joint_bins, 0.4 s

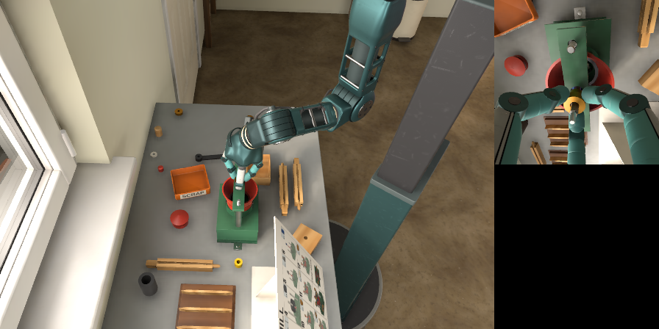R joints -75 -10 121 -40 -93 -112, 220 246 199, 4 8 -100, -100 -1 -5, 19, tips 0 -18 152, 13 8 153, -17 10 152. Torso joints 831. Base. Camera -158 759 1042, 36 -52 -78, -80 -60 3

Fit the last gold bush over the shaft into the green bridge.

128 127 121 128 134 133 7 128 128 128 128 128 128 128 128 128 128 128 128 128
